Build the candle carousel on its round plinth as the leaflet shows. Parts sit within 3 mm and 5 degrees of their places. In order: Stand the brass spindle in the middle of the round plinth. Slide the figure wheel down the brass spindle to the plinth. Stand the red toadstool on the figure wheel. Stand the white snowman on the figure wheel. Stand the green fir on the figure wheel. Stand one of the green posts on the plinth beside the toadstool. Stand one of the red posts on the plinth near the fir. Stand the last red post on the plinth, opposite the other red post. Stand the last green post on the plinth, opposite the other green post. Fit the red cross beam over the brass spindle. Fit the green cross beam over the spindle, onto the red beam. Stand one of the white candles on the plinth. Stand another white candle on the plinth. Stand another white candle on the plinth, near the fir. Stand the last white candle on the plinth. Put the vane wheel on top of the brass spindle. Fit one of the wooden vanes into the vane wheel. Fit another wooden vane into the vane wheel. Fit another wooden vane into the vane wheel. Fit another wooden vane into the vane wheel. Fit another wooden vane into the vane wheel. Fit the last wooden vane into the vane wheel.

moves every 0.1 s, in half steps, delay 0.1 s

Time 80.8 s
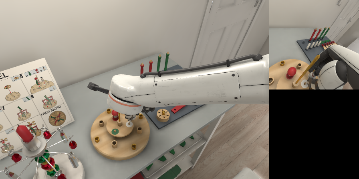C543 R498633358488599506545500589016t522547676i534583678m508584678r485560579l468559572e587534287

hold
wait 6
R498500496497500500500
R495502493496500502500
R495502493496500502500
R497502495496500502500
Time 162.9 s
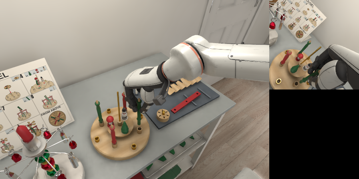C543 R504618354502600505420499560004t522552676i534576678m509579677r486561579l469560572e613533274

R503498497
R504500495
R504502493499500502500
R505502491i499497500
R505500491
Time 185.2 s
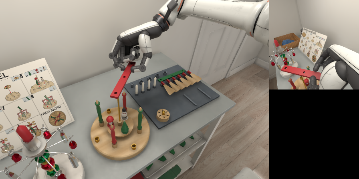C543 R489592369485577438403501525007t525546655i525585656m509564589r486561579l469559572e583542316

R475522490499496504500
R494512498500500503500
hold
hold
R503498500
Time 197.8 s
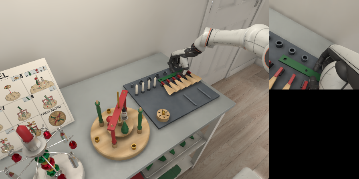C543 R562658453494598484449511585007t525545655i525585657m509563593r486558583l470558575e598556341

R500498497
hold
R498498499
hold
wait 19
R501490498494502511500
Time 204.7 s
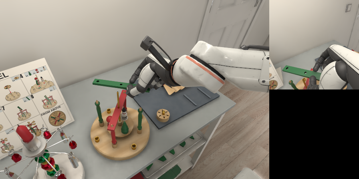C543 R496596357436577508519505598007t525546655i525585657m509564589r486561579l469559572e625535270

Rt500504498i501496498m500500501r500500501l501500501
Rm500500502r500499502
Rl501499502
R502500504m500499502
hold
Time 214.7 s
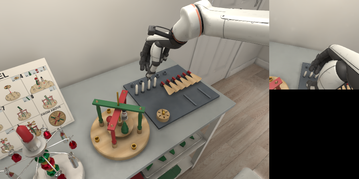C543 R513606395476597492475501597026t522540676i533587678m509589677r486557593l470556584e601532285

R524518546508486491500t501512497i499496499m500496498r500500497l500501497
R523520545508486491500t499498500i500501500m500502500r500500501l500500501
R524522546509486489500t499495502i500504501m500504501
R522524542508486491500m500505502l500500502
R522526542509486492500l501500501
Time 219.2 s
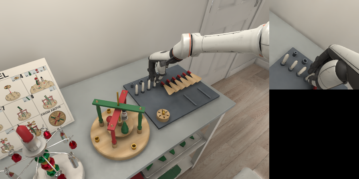C543 R528642424497600503445496584002t521553677i534577678m509577678r486557594l470556585e591538310

Rt501507498i499496499m500497499r500500496
Rm500496498r500500496l501501496
Rr500500496l501501496
Rt500506498r500500496
Rm500497499r499501496l500501497
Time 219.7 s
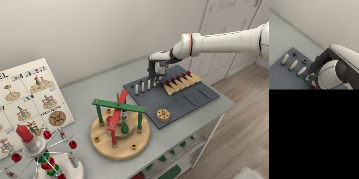C543 R528642424497600503445496584001t522554676i533577678m509576678r486557588l471557579e591538310

R501490498r499501496l500500497
R501474498
R501452496500498500500r500501497l500501497
R496434492500496500500
R487422481500490500500
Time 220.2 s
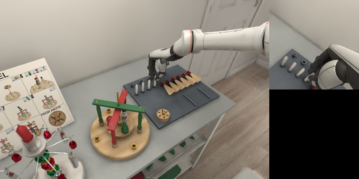C543 R528635423497600503444496583001t522554676i533577678m509576678r486558582l470558574e593537307

R474412468500482500500r500502498l500501499
R466416453500474500500
R456424443500466500500
R452436436497462500500
R450444435497462500500
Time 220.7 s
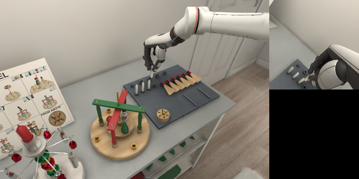C543 R518614412497600504427495568001t522554676i533577678m509576678r486560580l469559573e595535299

R450454435499462502500
R450462435499462502500
R450466438497462500500
R450470438496464502500
R450474435496462502500
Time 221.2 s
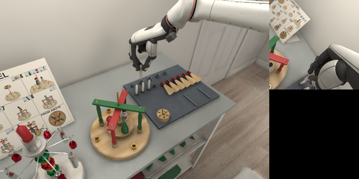C543 R504602395497600502408496538001t522554676i533577678m509576678r486560580l469559573e594535298

R452478436499462502500
R450480438499462502500
R450480438497462500500
R450484435497464500500
R450488435496464502500
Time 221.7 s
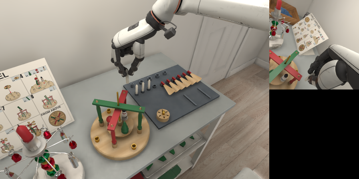C543 R490596377496600501400496504001t522554676i533577678m509576678r486560580l469559573e589536300

R452488436497462503500
R450490438499462502500
R450492438497464500500
R450496438497462500500
R452500439497462500500
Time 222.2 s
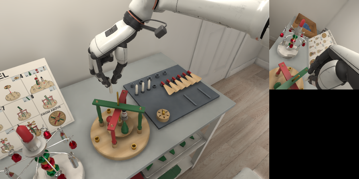C543 R478594361496600499404496472001t522554676i533577678m509576678r486560580l469559573e583538303

R452504436499464502500
R453510438499464502500
R456516440497466500500
R466530456497474500500
R482546475499486502500
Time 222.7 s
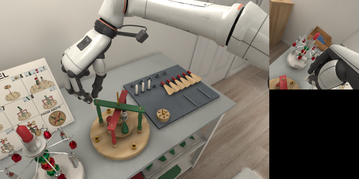C543 R463597343497600498421496439001t522554676i533577678m509576678r486560580l469559573e569544307

R496566492499496502500
R501586498
R503600500499500502500
R504602501
R504588501
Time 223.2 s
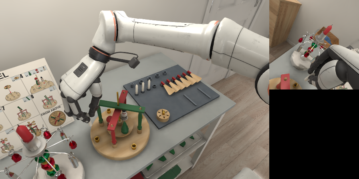C543 R461619341497600497424496435001t522554676i533577678m509576678r486560580l469559573e567545308

R504564501
R506538499
R503514500
R503500500
hold
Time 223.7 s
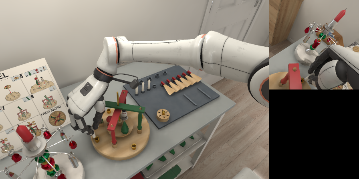C543 R461632341497600497424496436001t522554676i533577678m509576678r486560580l469559573e566546309

hold
R504498498
R507498498498500499500
R510498498
R511500499498500499500
R513502497
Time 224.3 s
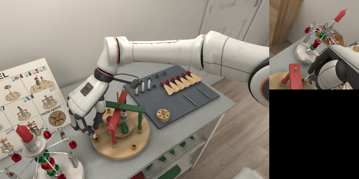C543 R462632341498600496424496436001t522554676i533577678m509576678r486560580l469559573e567546309

R511502499498500499500
R508502499
R506504499
R504504498
R501504498
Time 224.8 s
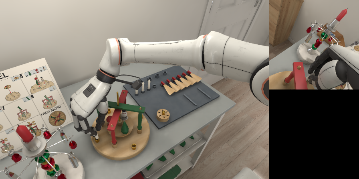C543 R464634341498600495424496436001t522554676i533577678m509576678r486560580l469559573e567546309

R501504498
R503504500
R504504498
hold
R503500500
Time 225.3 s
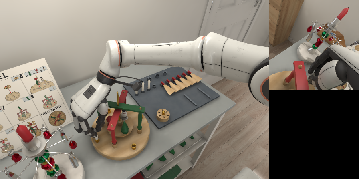C543 R464635341498600495424496436001t522555676i533577678m509576678r486560580l469559573e567546309

hold
hold
R503504500
R503508500
R503510500
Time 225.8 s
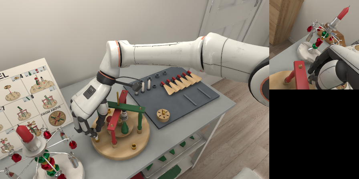C543 R464636341498600495424496436001t522555676i533577678m509576678r486560580l469559573e566546309

R503512500
hold
hold
hold
R504506498
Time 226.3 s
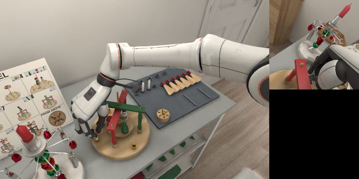C543 R464638341498600495424496436001t522555676i534577678m509576678r486560580l469559573e566546310

R504508498
R503506500
hold
hold
R503498500t500505499i499496498r499501500
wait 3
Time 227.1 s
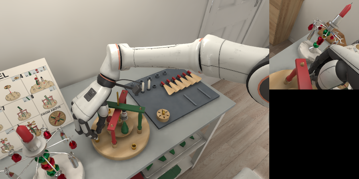C543 R464638341498600495424496436001t522554676i534578678m509576678r485561581l469559573e566546310

R503498500
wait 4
Rt500502499i500498499m500499499
Rt500499500i500501500m500501500
Rr501500500l499500500
Rt500498500i500502500m500502500
Rt500498500i500502500m500503500
Rt500496500i500503500m500504500
Rt500495500i500507500m500509500r499497504l501500502
Ri500505500r500496505l502497505
Rm500505500r499498509l501498504
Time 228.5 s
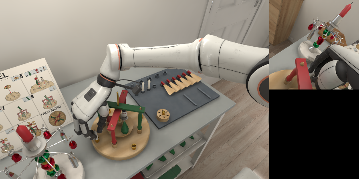C543 R464638341498600495424496436013t521549676i534584678m509583677r486559583l468559574e566546310

Rr500499507l501498507
Rr500500506
Rl501499506
Rr500500503l501500502
Rl501500502
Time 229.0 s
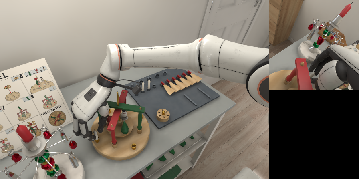C543 R464638341498600495424496436017t521547676i534585678m509586677r486557592l469556583e566546310

hold
R503484500
R503464500
R501440498
R501422498
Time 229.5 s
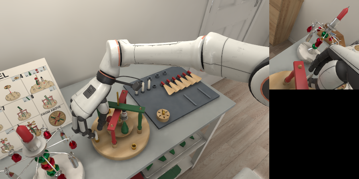C543 R464631341498600495424496436017t521547676i534585678m509586677r486557594l470556584e567545309

R503408500
R503400500
R504404501
R504412501500502500500
R514432517498510499500
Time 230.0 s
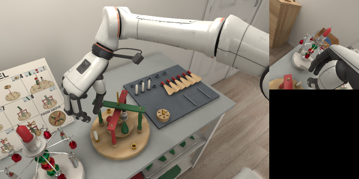C543 R464606341498600496423496436017t521547676i534585678m509586677r486557594l470556584e570543307

R526448540498520499500
R538466560498528499500
R543480567500532500500
R545492571500536500500
R545500571500536500500
